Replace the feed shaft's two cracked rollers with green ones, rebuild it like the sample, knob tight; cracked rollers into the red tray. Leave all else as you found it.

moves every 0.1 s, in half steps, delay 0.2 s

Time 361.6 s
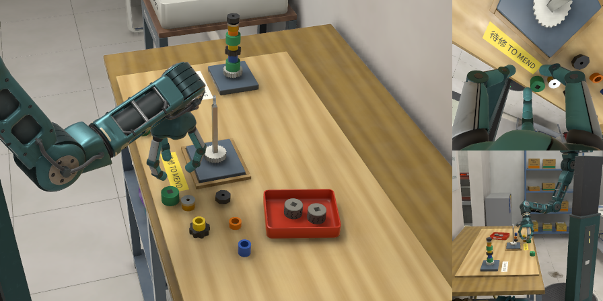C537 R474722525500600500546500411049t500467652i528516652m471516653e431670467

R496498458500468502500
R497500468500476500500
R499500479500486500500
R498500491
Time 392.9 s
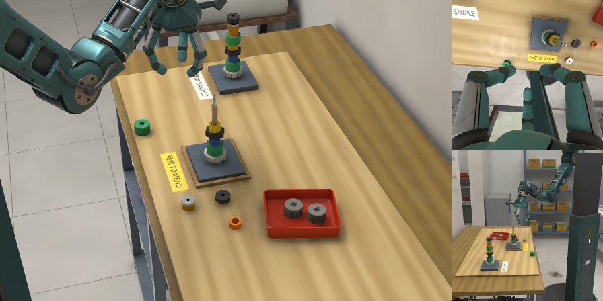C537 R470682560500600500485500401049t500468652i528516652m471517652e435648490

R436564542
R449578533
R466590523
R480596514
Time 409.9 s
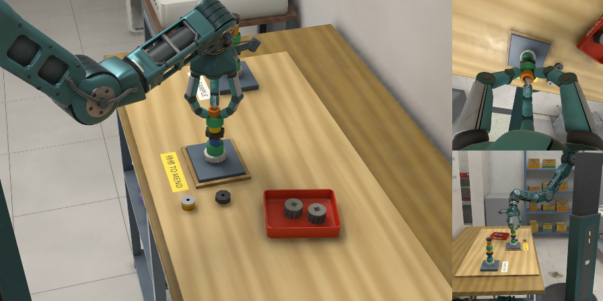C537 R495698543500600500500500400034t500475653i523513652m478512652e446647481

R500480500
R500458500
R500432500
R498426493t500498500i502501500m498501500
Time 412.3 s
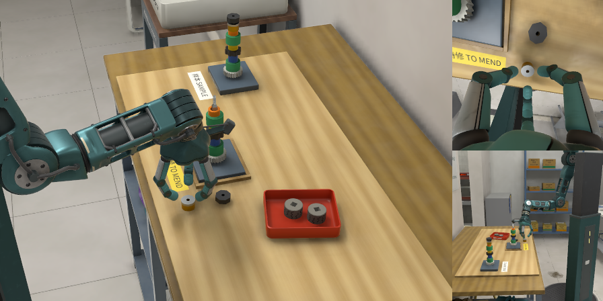C537 R482723509500600500496500400039t500472653i525514652m476514653e425662457

R500516500
R500524500
R500530500
R500528500
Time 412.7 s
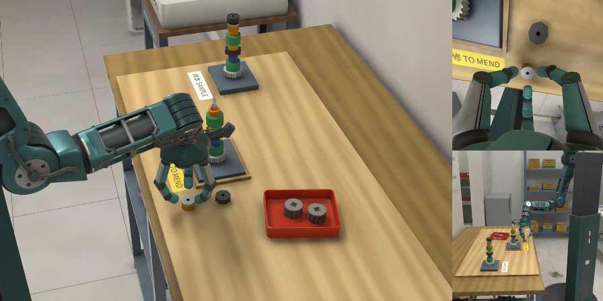C537 R482727509500600500496500400036t500473653i523513652m477513653e425662457

R500522500
hold
R500504500
Rt500503500i498499500m502499500
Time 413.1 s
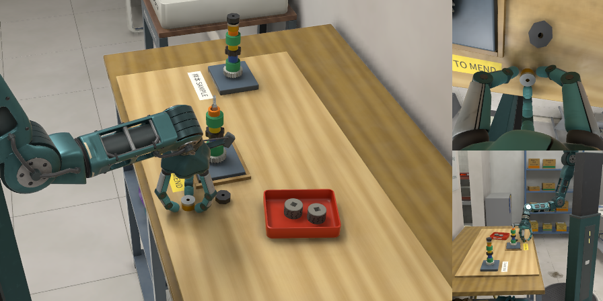C537 R482731509500600500496500400036t500473653i523513652m477513653e425662458

R500500500t500506500i496498500m504497500
Ri496498500
Rt500506500i496498500m505497500
Rt500506500i496498500m505497500
Rt500506500i496498500
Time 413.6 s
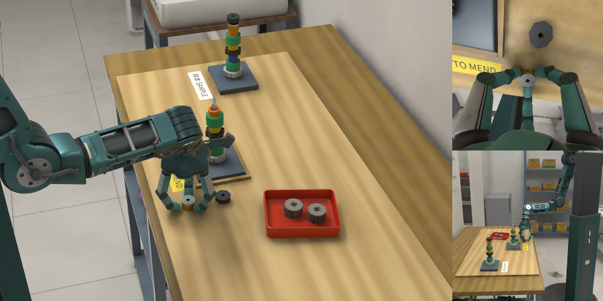C537 R482731509500600500496500400027t500479653i519511652m480511653e425662458

Rt500502499i499499499m501499499
Rt500505497i494497497m506497497
Rt500506496i492495496m508495496
hold
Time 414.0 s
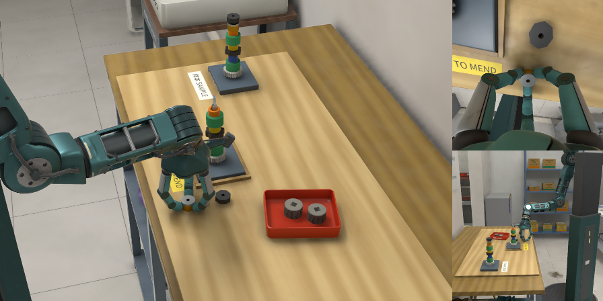C537 R482731509500600500496500400022t500482653i518510652m483510652e425662458

Ri493496497m507496497
hold
hold
R500488500
R500470500
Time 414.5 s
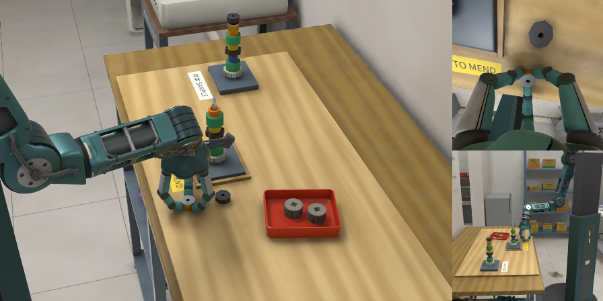C537 R482731509500600500496500400021t500482652i517510652m484510652e425662458

R502446500
R501424502
R502408507
R503400513
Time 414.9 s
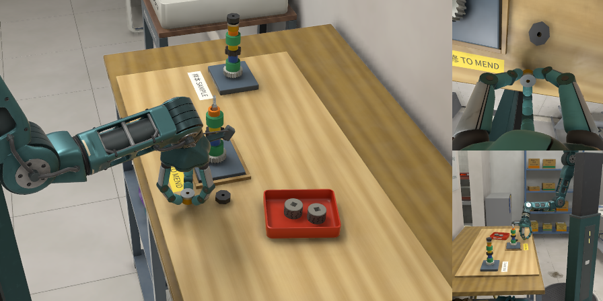C537 R482720509500600501496501400021t500482652i517510652m484510652e425662457

R509400523
R512404534
R517412547
R523422559
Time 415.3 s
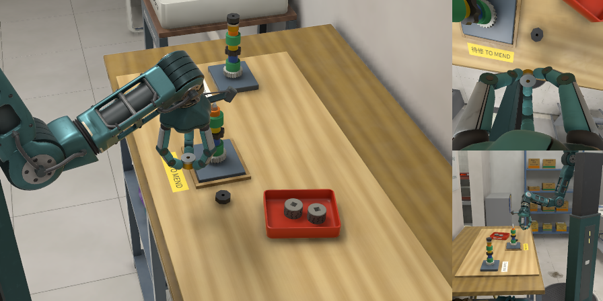C537 R484701513500600501496501400021t500482652i517510652m484510652e430660462

R528438572
R529452583
R529468583
R529482577
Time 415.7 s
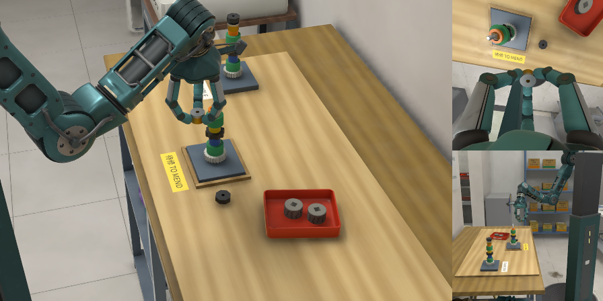C537 R489685527500600500496500400021t500482652i517510652m484510652e442653474

R521492557
R512498534
R505500514
R501498502
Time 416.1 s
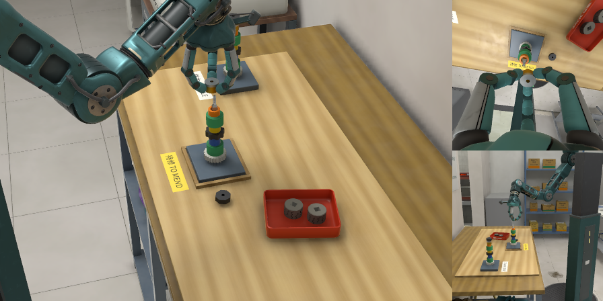C537 R494682542500600500496500400021t500482652i517510652m484510652e448646483

hold
hold
R500510500
R500520500
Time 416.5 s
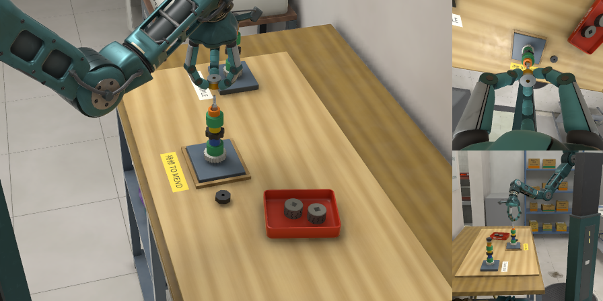C537 R495681543500600500496500400021t500482652i517510652m484510652e448645483

R499524498
R499524498
R500522498
R500518500
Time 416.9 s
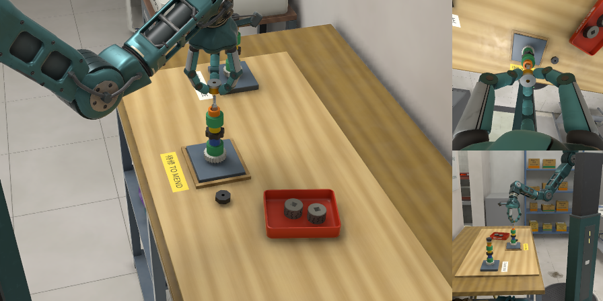C537 R495686543500600500496500400021t500482652i517510652m484510652e447646482

R500518500
R498518500
R500518500
R500518500
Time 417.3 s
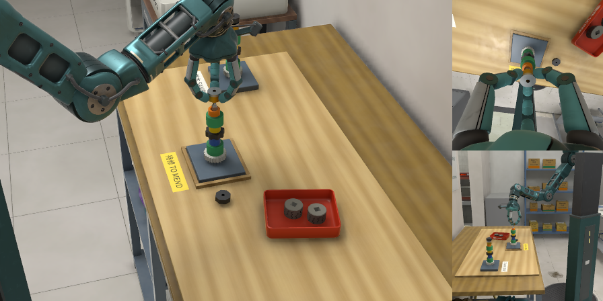C537 R495690543500600500496500400021t500482652i517510652m484510652e446647482

R500516500
R500514500
R498510500
R500506500t500504499i495496498m505497498
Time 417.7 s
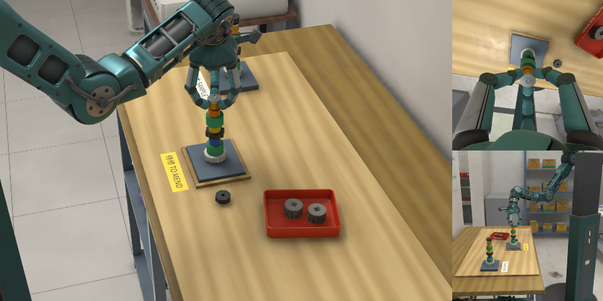C537 R495694543500600500496500400021t500482652i517510652m484510652e446648481

R500502500t500501499i498499499m502499499
Rt500499500i501500500m499500500
Rt500499500i501501500m499501500
Rt500498500i502501500m498501500
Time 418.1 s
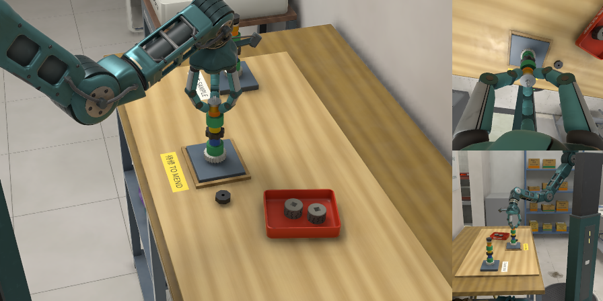C537 R495695543500600500496500400024t500480653i518511652m483510653e446648481

Rt500498500i502501500m498501500
Rt500494500i505503500m495503500
Rt500494500m495503500
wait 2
R500488500
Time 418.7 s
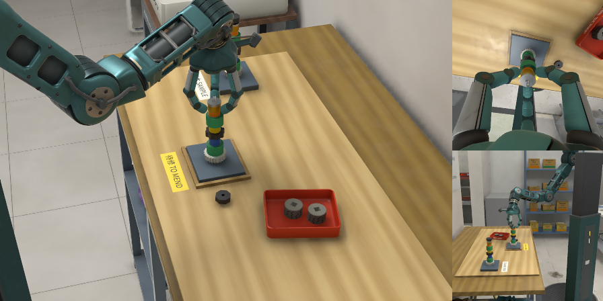C537 R495695543500600500496500400035t500474653i523513652m478513653e445648481

R500472500
R500450498
R501436496t500497500i502501500m498501500
R502442482498502500500t500496500i503502500m497502500
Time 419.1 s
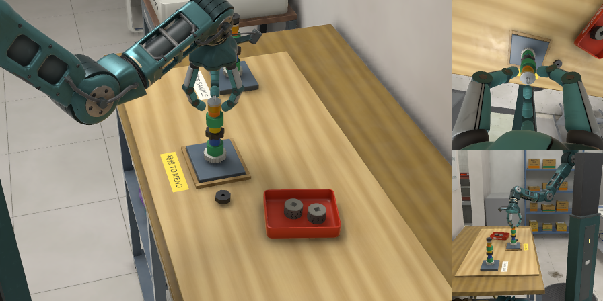C537 R495691543500600500496500400038t500473653i524514653m476514653e446647482

R504464464t500497500
R508490440500504502500
R513510421500506502500
R515534413500506500500
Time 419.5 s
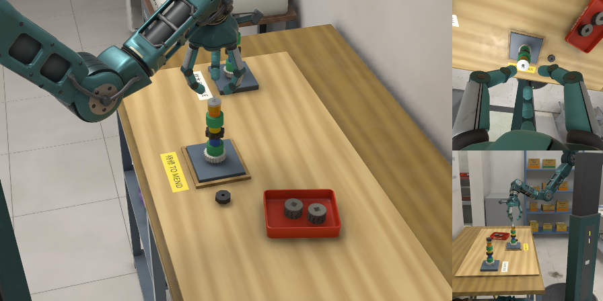C537 R496681535500600500494500400044t500469653i527515653m474515653e447648479

R513556419500504500500
R509576436500504500500
R507588454
R505598470498502500500
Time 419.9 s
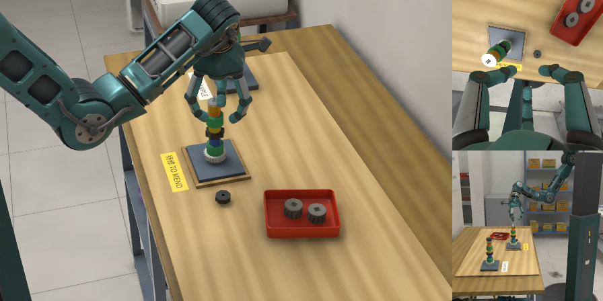C537 R498690519500600500491500400045t500469653i527515653m473515653e443654468

R504600484
R501594494
R499584498
R498560500
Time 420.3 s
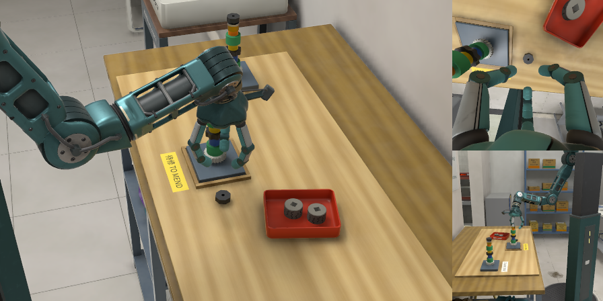C537 R499711514500600500489500401045t500469653i527515653m473515653e440656465

R500536500
R500516500
hold
hold
